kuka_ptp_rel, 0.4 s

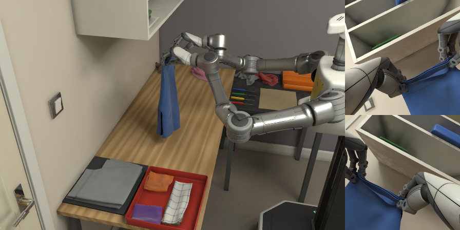R joints 66 32 -38 96 3 -62 63, 833 -81 531, 75 19 -63, 64 -1 77, 0, tips 17 39 135, 26 54 136, 7 56 137, -11 52 132. L joints 71 38 -49 95 5 -59 74, 836 68 530, 75 -20 -63, -64 1 -76, 0, tips 17 -41 135, 26 -56 136, 9 -58 137, -11 -51 132. Torso joints 756. Base. Camera 423 1569 1195, 21 -82 -53, -97 -25 0

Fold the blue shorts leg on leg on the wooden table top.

R: PTP_REL {A1 -1.08, A2 -0.50, A3 -0.25, A4 -0.68, A5 -2.19, A6 1.72, A7 0.48}
L: PTP_REL {A1 -1.19, A2 -0.42, A3 -0.09, A4 -0.26, A5 -2.32, A6 0.99, A7 0.57}
